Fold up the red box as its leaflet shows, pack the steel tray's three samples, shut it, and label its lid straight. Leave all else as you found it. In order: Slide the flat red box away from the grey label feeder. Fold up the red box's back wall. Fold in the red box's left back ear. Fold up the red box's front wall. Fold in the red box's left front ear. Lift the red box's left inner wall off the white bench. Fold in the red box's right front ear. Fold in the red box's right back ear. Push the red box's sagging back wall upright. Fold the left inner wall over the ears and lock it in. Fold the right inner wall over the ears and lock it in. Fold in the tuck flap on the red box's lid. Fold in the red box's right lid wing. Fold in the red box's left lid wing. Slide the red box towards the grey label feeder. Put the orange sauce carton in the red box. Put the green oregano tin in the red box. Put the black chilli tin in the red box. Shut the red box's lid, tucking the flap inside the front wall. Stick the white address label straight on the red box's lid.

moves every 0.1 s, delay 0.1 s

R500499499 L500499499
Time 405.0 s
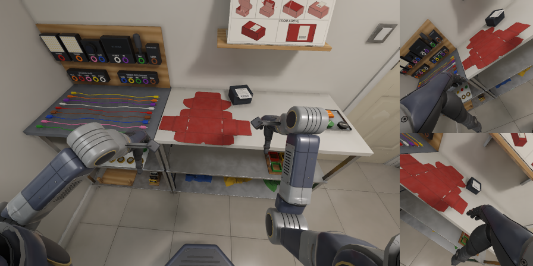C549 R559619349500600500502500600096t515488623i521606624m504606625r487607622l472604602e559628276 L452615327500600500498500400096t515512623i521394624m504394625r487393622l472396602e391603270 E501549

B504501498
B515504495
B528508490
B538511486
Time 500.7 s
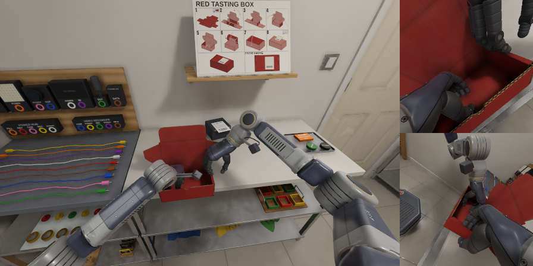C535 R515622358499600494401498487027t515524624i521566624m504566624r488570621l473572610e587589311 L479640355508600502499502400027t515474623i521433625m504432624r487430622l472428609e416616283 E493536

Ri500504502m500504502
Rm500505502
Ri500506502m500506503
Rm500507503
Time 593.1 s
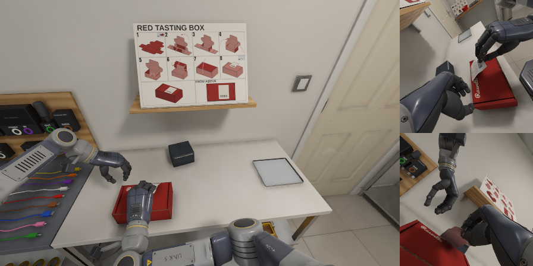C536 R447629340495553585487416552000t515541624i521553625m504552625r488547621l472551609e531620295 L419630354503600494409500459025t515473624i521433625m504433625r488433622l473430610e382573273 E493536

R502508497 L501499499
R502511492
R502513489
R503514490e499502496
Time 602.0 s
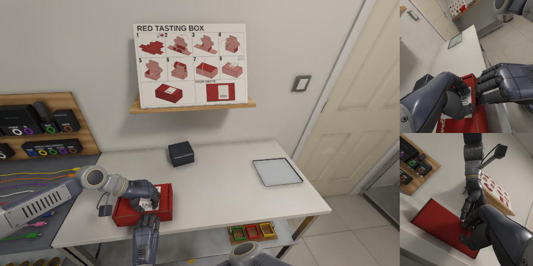C535 R451650321490553584493415553015t515531625i521562626m504562626r487562622l472564609e532628284 L451642331504600495410501457026t515473624i521433625m504432625r487433622l473431609e378577265 E493536

R520482475497498500500t500485500i500515500m500512500r500513500l500514501 L494475497t500513500i500488500m500484501r500489500l500488500e497482499
R528478482494496499500t500484500i500516500m500517500l500514501e536507499 L481470497499500501500m500489499r500489500e493483490
R532477494491494498500r500511500l500511500e543500508 L467475495m500498499e491491480
R535476499489493498500r500507500e546495512 L458477495t500502500m500502499l500498500e491494476
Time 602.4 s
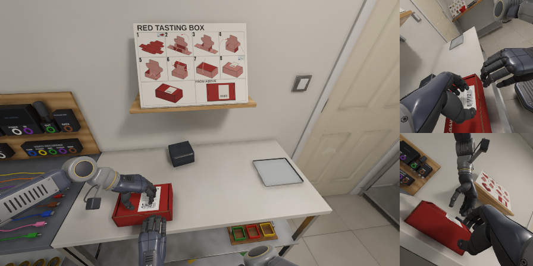C535 R462642314485561578488421560046t515516625i521578626m504578626r487575622l472579610e547630284 L442632330503600494410500457051t515485624i521421625m504418626r487421622l473419609e375571260 E493536

R536475499489492497500e546490514 L454476496m500503499e492492477
R537475499488492497500e544485516 L454476496m500502500e494491479
R537475498488492497500e542480517 L455475495e495491482
R527482497492495498500 L469482495e497493488
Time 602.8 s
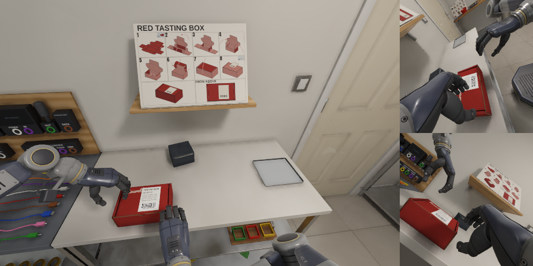C536 R478632313479575563476433571050t515515625i521579626m504580626r487580622l472582609e567624291 L422621328503600494410500457050t515486624i521421625m504421625r487420622l473418610e373568250 E493536

R512492498497498499500 L489493497e500497499
R502498500499500500500e502498500 L499499499
hold
hold
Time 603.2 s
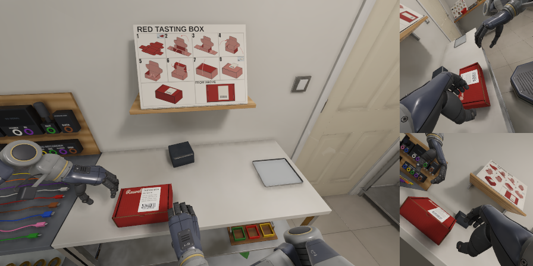C536 R480630313479577560475436572050t515515625i521579626m504580626r487580622l472582609e570623292 L418620327503600493410500457050t515486624i521421625m504421626r487420622l473418610e372568248 E493536

hold
L502499499
hold
L503499500
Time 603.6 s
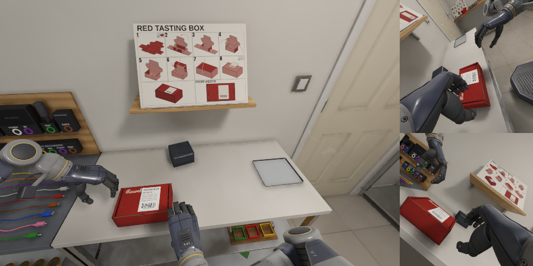C535 R480630313479577561475436572050t515515625i521579626m504580626r487580622l472582609e569623292 L419619327503600493410500457050t515486624i521421625m504421626r487420622l473418610e372568249 E493536

hold
hold
hold
hold
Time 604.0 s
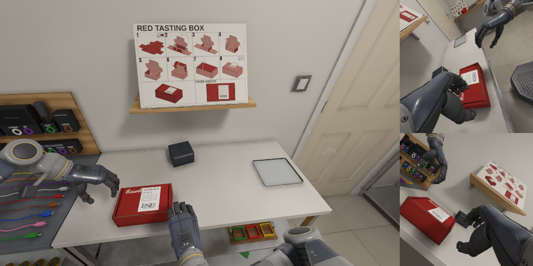C536 R480630313479577561475436572050t515515625i521579626m504580626r487580622l472582609e569623292 L419619328503600493410500457050t515486624i521421625m504421626r487420622l473418610e372568249 E493536

hold
hold
hold
hold
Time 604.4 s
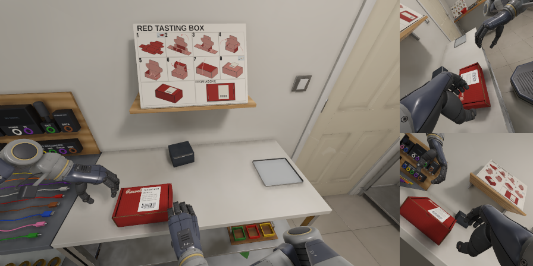C536 R480630313479577561475436572050t515515625i521579626m504580626r487580622l472582609e569623292 L419619328503600493410500457050t515486624i521421625m504421626r487420622l473418610e372568249 E493536

hold
hold
hold
hold
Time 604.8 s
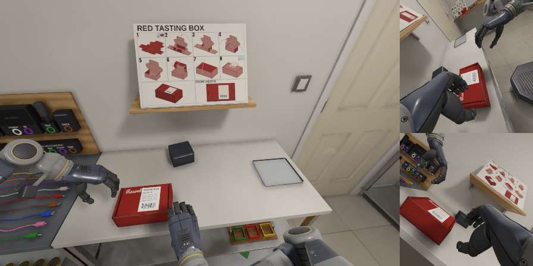C536 R480630313479577561475436572050t515515625i521579626m504580626r487580622l472582609e569623292 L419619328503600493410500457050t515486624i521421625m504421626r487420622l473418610e372568249 E493536

done
